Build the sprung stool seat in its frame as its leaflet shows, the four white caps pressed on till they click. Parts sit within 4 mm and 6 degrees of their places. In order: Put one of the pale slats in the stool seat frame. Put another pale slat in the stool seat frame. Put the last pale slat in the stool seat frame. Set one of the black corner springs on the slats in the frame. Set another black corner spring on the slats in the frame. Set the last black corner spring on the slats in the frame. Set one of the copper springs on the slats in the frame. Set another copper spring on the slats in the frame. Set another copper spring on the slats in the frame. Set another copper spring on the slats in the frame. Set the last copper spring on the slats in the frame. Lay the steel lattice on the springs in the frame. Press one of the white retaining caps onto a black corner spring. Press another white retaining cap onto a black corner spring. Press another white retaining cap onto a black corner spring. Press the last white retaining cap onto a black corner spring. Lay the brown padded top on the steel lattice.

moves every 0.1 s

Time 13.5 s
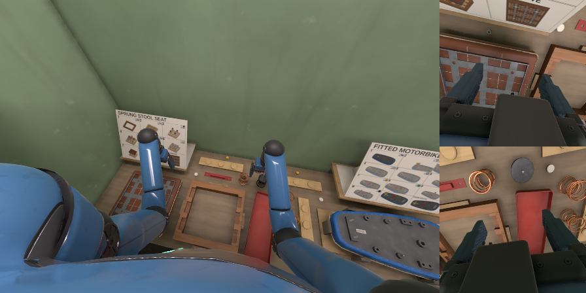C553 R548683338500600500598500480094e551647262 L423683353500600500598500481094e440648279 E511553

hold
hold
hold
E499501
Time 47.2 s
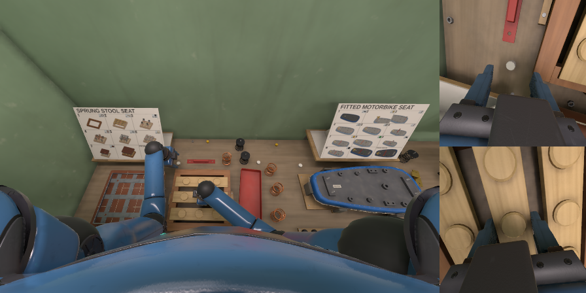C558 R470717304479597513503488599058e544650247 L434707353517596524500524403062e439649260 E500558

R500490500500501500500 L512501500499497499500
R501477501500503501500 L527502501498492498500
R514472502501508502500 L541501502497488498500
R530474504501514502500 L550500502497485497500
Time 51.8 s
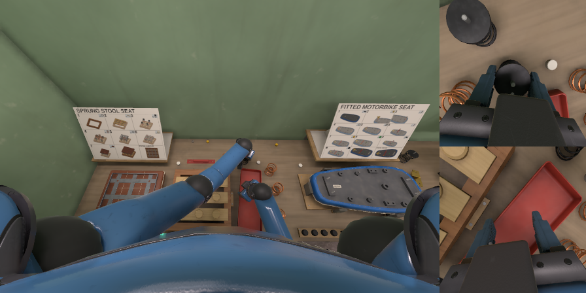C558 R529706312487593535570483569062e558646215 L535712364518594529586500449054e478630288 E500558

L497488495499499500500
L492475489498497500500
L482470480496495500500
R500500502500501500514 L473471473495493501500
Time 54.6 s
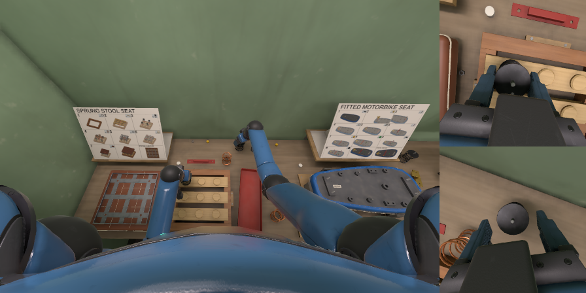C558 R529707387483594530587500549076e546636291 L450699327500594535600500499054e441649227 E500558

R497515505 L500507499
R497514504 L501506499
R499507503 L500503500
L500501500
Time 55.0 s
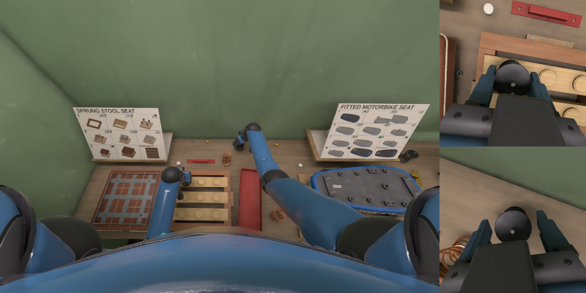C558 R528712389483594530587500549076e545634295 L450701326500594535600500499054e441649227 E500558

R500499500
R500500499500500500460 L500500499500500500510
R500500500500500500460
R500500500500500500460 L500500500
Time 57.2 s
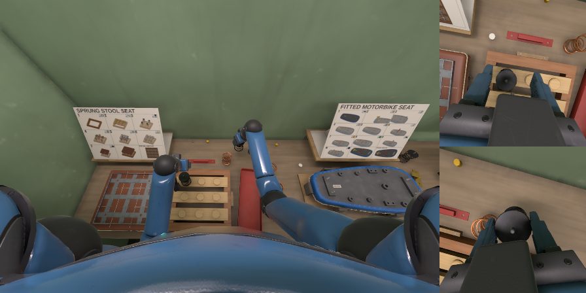C558 R523689373486594532591499542055e545643278 L451671332500589546600500499064e441650232 E500558

R476486460499504500500 L504452516506500500500
R475492459499504500500 L505453517506500500500
R474496459500504500500 L505455516507500500500
R473499458500504500500 L504463513506500500500
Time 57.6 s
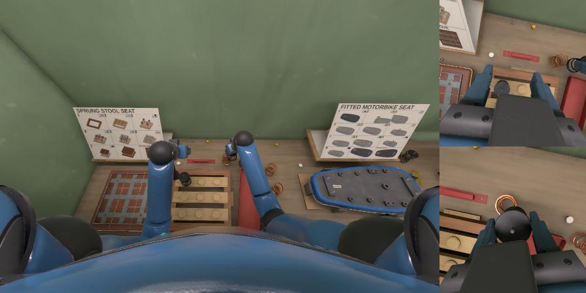C558 R511686355489594533594499535055e544648264 L453651339501584554600500499064e443651243 E500558

R472501458499505501500 L503473509504500500500
R472504459499504501500 L501486505
R473506460500504500500 L500496502
R474509461500504500500
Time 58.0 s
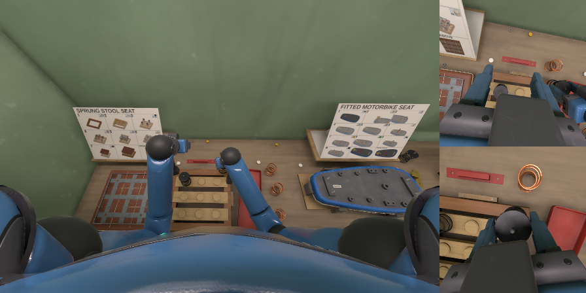C558 R499688337491594533596499529055e545650252 L454646341500583556600500499064e444650249 E500558

R475513463500504500500
R481516472499503500500
R488516482499502501500
R495510492
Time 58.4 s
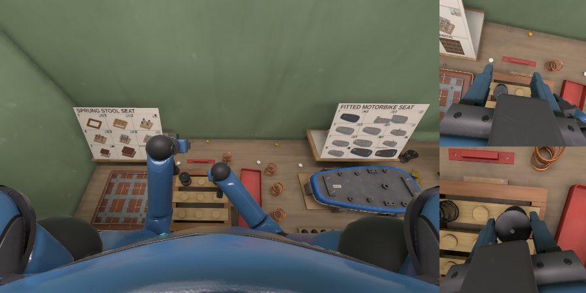C558 R492695326492594533597500524055e547650246 L454646341501583556600500499064e444650250 E500558

hold
hold
hold
R500505500 L500499499
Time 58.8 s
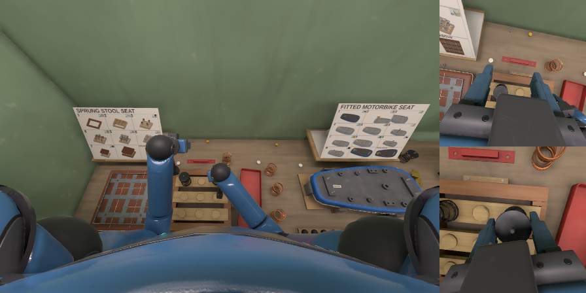C558 R492695326491594533597500525055e548650246 L454646341501583556600500499064e444650249 E500558

R500510500
R500510500
R500508500
R500508500
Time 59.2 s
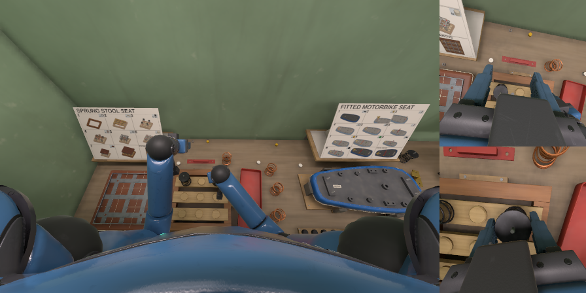C558 R492700326492594533597500525055e548650245 L454646341501583556600500499064e444650249 E500558

R500507500500500500510
R500503500500500500509
R500500499
hold
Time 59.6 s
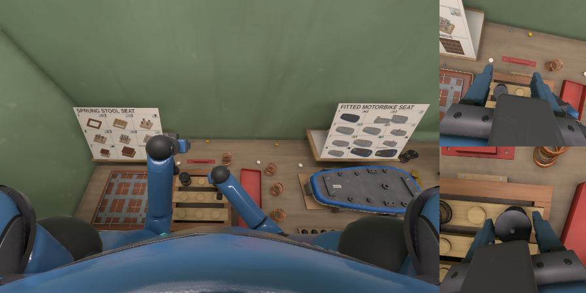C558 R492701326491594533597500525065e548650246 L454646341501583556600500499064e444650249 E500558

hold
hold
R501498499
R502486495
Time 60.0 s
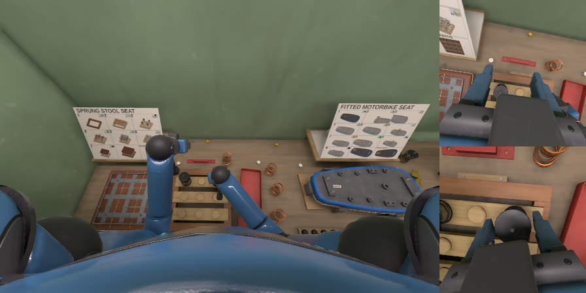C558 R492700326492594533597500525064e548650245 L454646341501583556600500499064e444650249 E500558

R505474489500501500500 L500500501
R517469485501504500500
R531470484502506500500
R542476485502507500500
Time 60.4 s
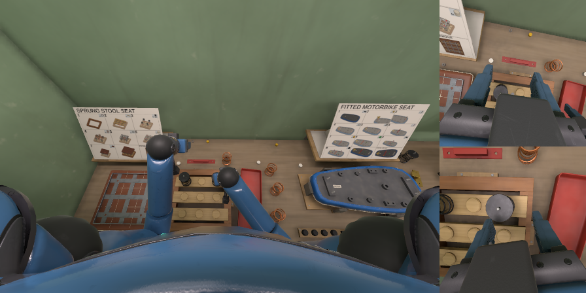C558 R502687319493593535598500518064e553650239 L454646342501583556600500499064e444650250 E500558

R549481488502507500500
R551482490502507500500
R550481492502507500500
R548478493502507500500
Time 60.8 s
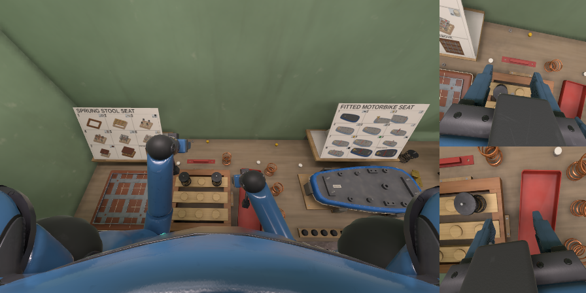C558 R524678315496592538600501508064e559649225 L454646342501583556600500499064e444650250 E500558

R546475494502507499500
R537477495502506499500
R527481497501505499500
R515490498
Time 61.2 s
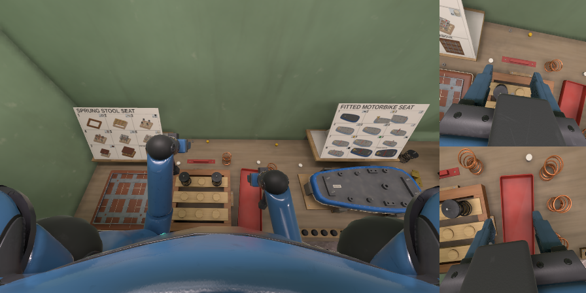C558 R538669313500591541600500500064e557647218 L454646342501583556600500499064e444650250 E500558

R504497500
hold
hold
hold
B500498500
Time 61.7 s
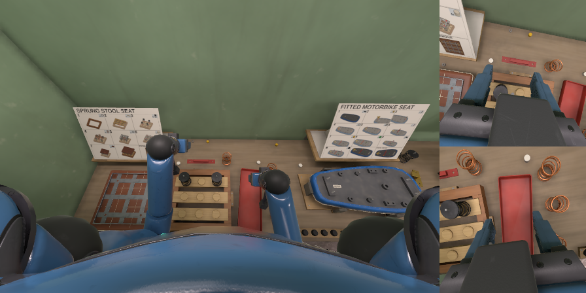C558 R539669313500592540600500500064e556647218 L454646342501583556600500499064e444650250 E500558

B499495500
R501500500 B497492500
B496488500
B496484500
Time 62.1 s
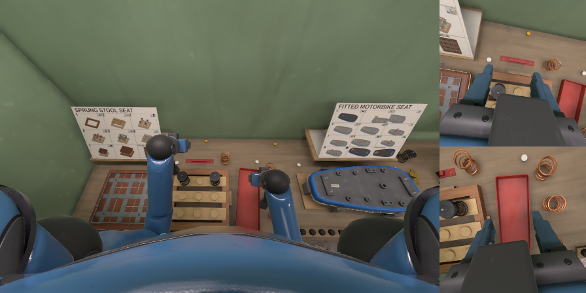C558 R539669313500592540600499500064e557647218 L454646341501583556600500499064e444650249 E500558

B495481500
B494479500
B494476500
B493472500
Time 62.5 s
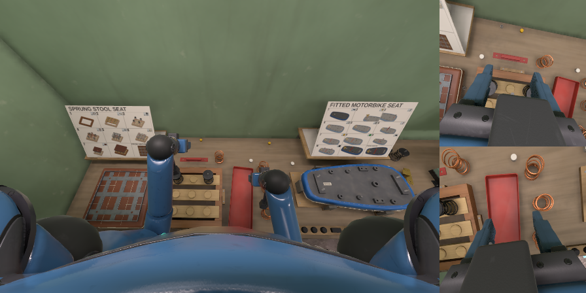C558 R539669313500592540600500500064e557647218 L454646342501583556600500499064e444650250 E500558

B492469500
B491467500
B490465500
B489462500
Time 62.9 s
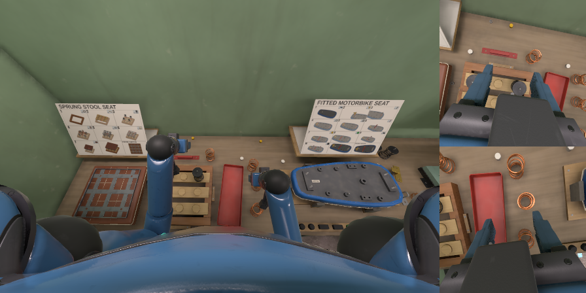C558 R539669313500592540600500500064e556647218 L454646342501583556600500499064e444650249 E500558

B489459500
B489457500
B488455500
B488454500
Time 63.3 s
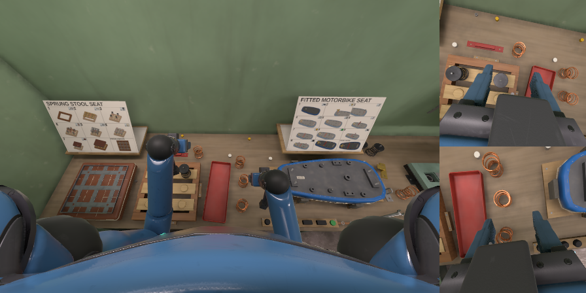C558 R539669313500592540600500500064e557647218 L454646342501583556600500499064e444650250 E500558

B487453501
B487451501
B487450500
B486449500
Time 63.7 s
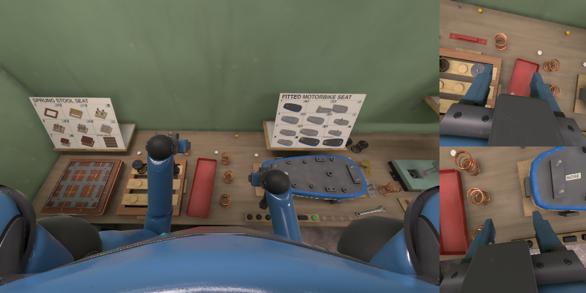C558 R539669313500591540600500500064e557647218 L454646342501583556600500499064e444650250 E500558

B486448500
B486448500
B486448500
B486448500
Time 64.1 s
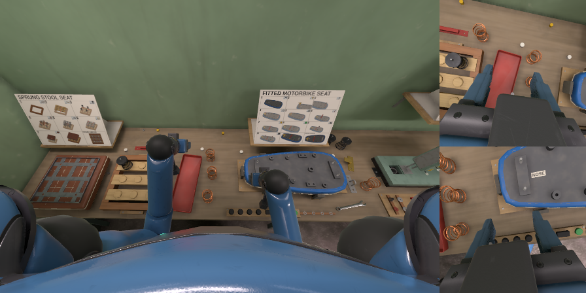C558 R539669313500592540600500500064e556647218 L454646342500583556600500499064e444650250 E500558

B486449500
B486449500
B487450500
B487451500
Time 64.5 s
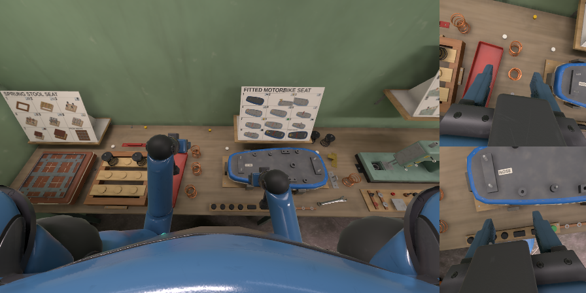C558 R539669313500591540600500500064e556647218 L454646342500583556600500499064e444650250 E500558

B487452500
B487453500
B488454500
B488456500
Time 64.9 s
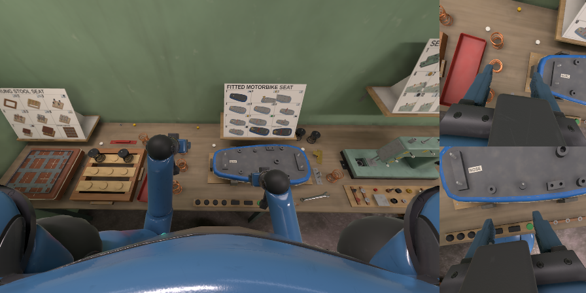C558 R539669313500591540600500500064e556647218 L454646342500583556600500499064e444650250 E500558

B489459501
B490461501
B490463500
B490466500
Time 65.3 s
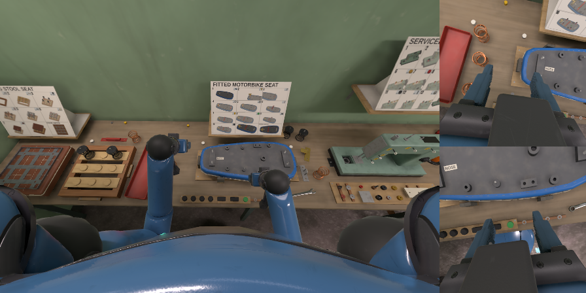C558 R539669313500591540600500500064e556647218 L454646342500583556600500499064e444650250 E500558

B491469500
B493472500
B493474500
B494477500
